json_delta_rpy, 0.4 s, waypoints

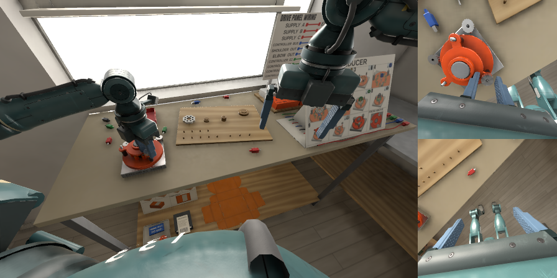R 408 -86 219, 0 0 -100, 0 -100 0, 110. L 367 288 79, 1 0 -100, -32 -95 0, 34. Base. Camera 109 22 427, 71 19 -68, 26 -97 0

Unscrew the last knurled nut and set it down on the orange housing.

{"left": {"position": {"x": 0.1, "y": -0.1, "z": 0.1}, "rotation": {"roll": 0.1, "pitch": 0.0, "yaw": 0.1}, "grip": 0.12}, "base": {"forward": 0.0, "left": -0.1, "turn_left": 0.0}}
